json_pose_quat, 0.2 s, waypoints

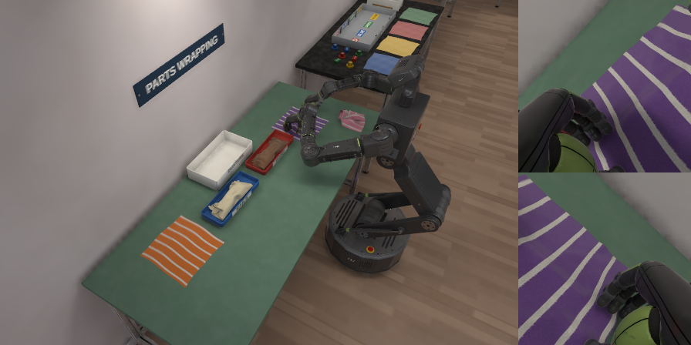R 541 -117 29, 0 0 -100, 100 6 0, 38, tips 15 20 124, 21 73 125, 4 73 125, -13 74 122, -28 75 109. L 547 75 30, -1 0 -100, -98 17 1, 37, tips 15 -21 124, 21 -73 125, 4 -73 125, -13 -74 122, -28 -76 109. Base. Camera -159 1555 1407, 37 -58 -73, -85 -53 -1
{"right": {"position": [0.541, -0.117, 0.029], "rotation": [0.000, 0.685, 0.728, -0.002], "gripper": 0.038, "thumb": [0.015, 0.020, 0.124], "index": [0.021, 0.073, 0.125], "middle": [0.004, 0.073, 0.125], "ring": [-0.013, 0.074, 0.122], "little": [-0.028, 0.075, 0.109]}, "left": {"position": [0.547, 0.075, 0.030], "rotation": [0.002, 0.643, -0.766, -0.004], "gripper": 0.037, "thumb": [0.015, -0.021, 0.124], "index": [0.021, -0.073, 0.125], "middle": [0.004, -0.073, 0.125], "ring": [-0.013, -0.074, 0.122], "little": [-0.028, -0.076, 0.109]}, "base": [0.000, 0.000, 0.000]}

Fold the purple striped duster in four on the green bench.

{"right": {"position": [0.541, -0.117, 0.020], "rotation": [0.000, 0.685, 0.728, -0.001], "gripper": 0.037, "thumb": [0.015, 0.021, 0.125], "middle": [0.004, 0.073, 0.126], "ring": [-0.013, 0.073, 0.122]}, "left": {"position": [0.547, 0.074, 0.021], "ring": [-0.013, -0.073, 0.122], "little": [-0.027, -0.075, 0.109]}}
